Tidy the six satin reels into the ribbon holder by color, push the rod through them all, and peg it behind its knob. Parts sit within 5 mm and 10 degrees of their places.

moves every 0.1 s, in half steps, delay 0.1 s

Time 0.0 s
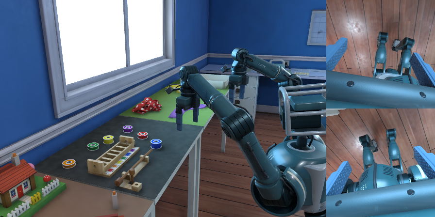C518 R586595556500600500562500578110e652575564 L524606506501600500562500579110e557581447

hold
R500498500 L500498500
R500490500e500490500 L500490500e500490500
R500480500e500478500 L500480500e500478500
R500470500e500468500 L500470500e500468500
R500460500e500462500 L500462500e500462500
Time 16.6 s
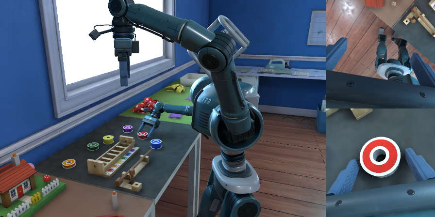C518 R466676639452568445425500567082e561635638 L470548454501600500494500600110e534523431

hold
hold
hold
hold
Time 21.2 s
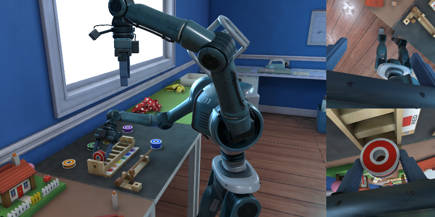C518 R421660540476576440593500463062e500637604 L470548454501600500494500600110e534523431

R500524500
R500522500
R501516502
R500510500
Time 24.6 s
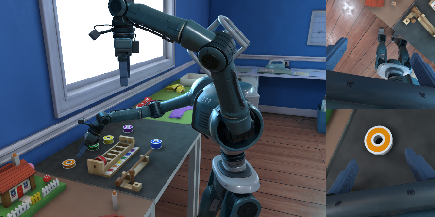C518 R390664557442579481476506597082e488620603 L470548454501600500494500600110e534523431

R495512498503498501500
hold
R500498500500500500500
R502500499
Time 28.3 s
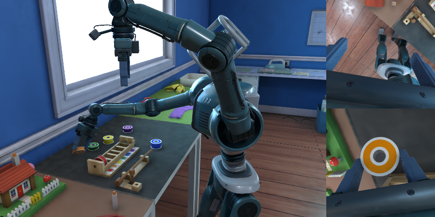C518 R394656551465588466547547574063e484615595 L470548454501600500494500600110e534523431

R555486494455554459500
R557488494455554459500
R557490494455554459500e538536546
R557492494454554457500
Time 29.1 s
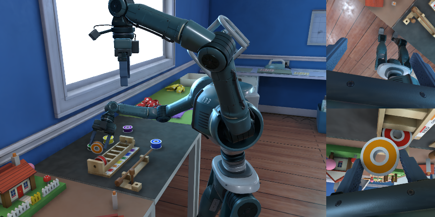C518 R418651549475572435597520484063e500630612 L470548454501600500494500600110e534523431

R529530498478526480500
R513530500490512489500
R504520499
hold
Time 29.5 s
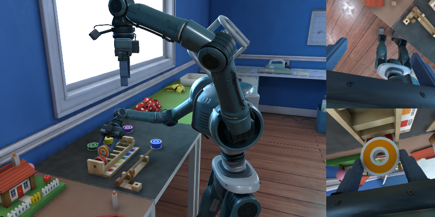C518 R425656549472564429593500463063e508637616 L470548454501600500494500600110e534523431

hold
hold
R500510500
R500520500
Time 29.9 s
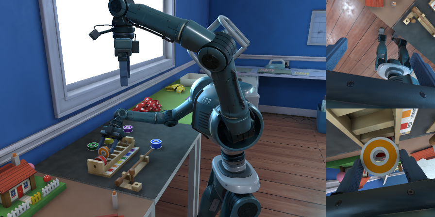C518 R425658549472564429593500463063e509637616 L470548454501600500494500600110e534523431

R500528500
R500530500
R500528500
R500522500
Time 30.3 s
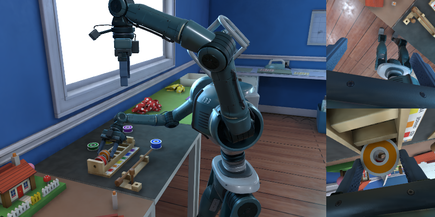C518 R425663548472564429593500463063e510639615 L470548454501600500494500600110e534523431

R500512500
R500506500
hold
hold
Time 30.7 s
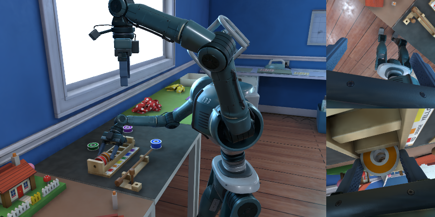C518 R425666548472564429593500463063e510640614 L470548454501600500494500600110e534523431

R500500500500500500519
hold
hold
hold
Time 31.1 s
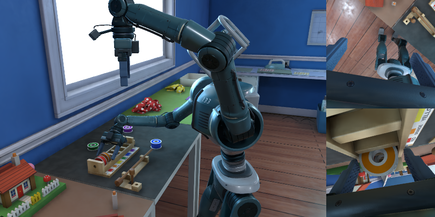C518 R425666548472564429593500463081e510640614 L470548454501600500494500600110e534523431

R498496501
R498482501
R498466507506500500500
R499454526525494497500
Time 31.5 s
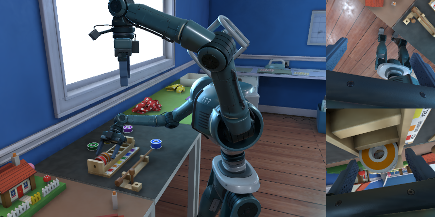C518 R425664548472564429593500463082e510639615 L470548454501600500494500600110e534523431

R495452551547488495500
R492464576567484492500
R489480596579482490500
R487492607583482488500
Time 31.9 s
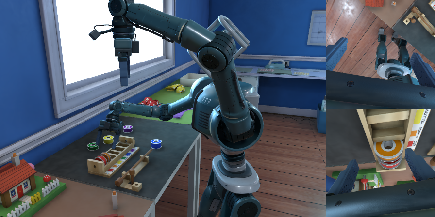C518 R424656558478584450595507471082e502628617 L470548454501600500494500600110e534523431

R486498612584482490500
R486504612586480490500e464444483
R486510612586480490500e470454481
R485514610586480490500
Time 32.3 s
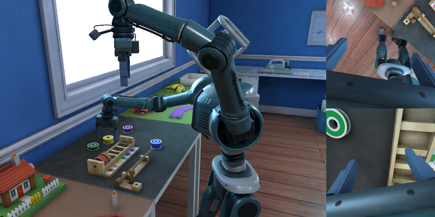C518 R421655585489599513599512494082e492615614 L470548454501600500494500600110e534523431

R486518606584480490500
R486526595576482491500
R486534578563486492500
R490540553541490495500
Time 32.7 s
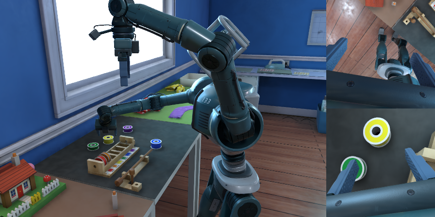C518 R418659606490577563599503511082e488611610 L470548454501600500494500600110e534523431

R495536527518494497500
R500524513
hold
hold
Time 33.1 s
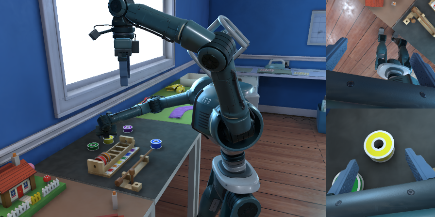C518 R417664612490568572599500515082e488614607 L470548454501600500494500600110e534523431

hold
hold
R498508505
R497514514
R494526524
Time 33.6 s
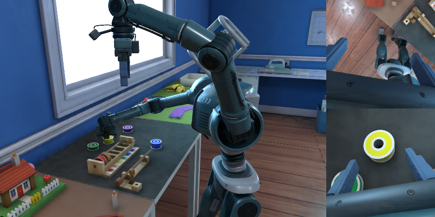C518 R416665612489568572599500515082e488614607 L470548454501600500494500600110e534523431

R492532531
R494536530
R495532527
R496526523
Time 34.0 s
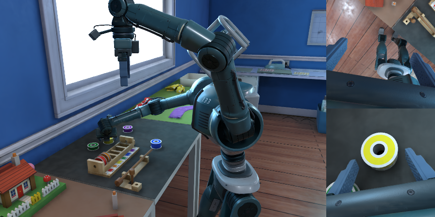C518 R415671618490568572599500515082e488616607 L470548454501600500494500600110e534523431

R498518518
R499510509
hold
hold
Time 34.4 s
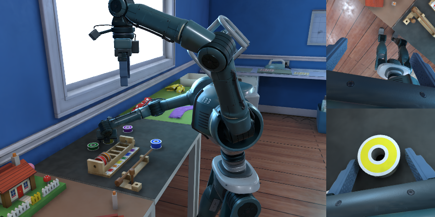C518 R415675621489568572599500515082e489618606 L470548454501600500494500600110e534523431

R500500500501500502477
hold
R500500500500500500500
R500500500
hold
